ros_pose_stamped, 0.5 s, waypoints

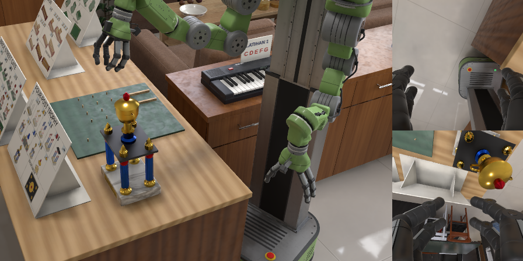R 588 -353 1205, 42 -3 -91, 9 100 1, 38, tips 19 -27 146, 18 27 147, -18 27 147, -18 -27 147. L 383 251 901, 0 0 -100, 0 -100 0, 126, tips 18 74 147, 18 -74 147, -18 -74 147, -18 74 147. Base. Camera 1532 731 1956, -65 -49 -58, -63 78 4
right_pose: {position: {x: 0.5881, y: -0.3526, z: 1.2047}, orientation: {x: 0.046, y: 0.975, z: -0.008, w: 0.215}}
right_gripper: {position: 0.0379}
right_thumb: {thumb_x: 0.0188, thumb_y: -0.0267, thumb_z: 0.1463}
right_index: {index_x: 0.0184, index_y: 0.0271, index_z: 0.1468}
right_middle: {middle_x: -0.0184, middle_y: 0.0266, middle_z: 0.1465}
right_ring: {ring_x: -0.0184, ring_y: -0.0267, ring_z: 0.1468}
left_pose: {position: {x: 0.3828, y: 0.2512, z: 0.9005}, orientation: {x: 1.000, y: 0.000, z: -0.001, w: 0.000}}
left_gripper: {position: 0.1261}
left_thumb: {thumb_x: 0.0184, thumb_y: 0.0740, thumb_z: 0.1466}
left_index: {index_x: 0.0184, index_y: -0.0741, index_z: 0.1465}
left_middle: {middle_x: -0.0184, middle_y: -0.0741, middle_z: 0.1465}
left_ring: {ring_x: -0.0184, ring_y: 0.0741, ring_z: 0.1465}
base: {forward: 0.0000, left: 0.0000, turn_left: 0.000}

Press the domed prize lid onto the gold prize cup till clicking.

right_pose: {position: {x: 0.5741, y: -0.3982, z: 1.2088}, orientation: {x: 0.044, y: 0.972, z: -0.010, w: 0.230}}
right_thumb: {thumb_x: 0.0189, thumb_y: -0.0268, thumb_z: 0.1463}
right_index: {index_x: 0.0184, index_y: 0.0272, index_z: 0.1468}
right_middle: {middle_x: -0.0184, middle_y: 0.0267, middle_z: 0.1465}
right_ring: {ring_x: -0.0184, ring_y: -0.0268, ring_z: 0.1468}
left_pose: {position: {x: 0.3837, y: 0.2510, z: 0.9009}, orientation: {x: 1.000, y: 0.000, z: -0.001, w: 0.000}}
base: {forward: -0.0005, left: 0.0001, turn_left: 0.000}
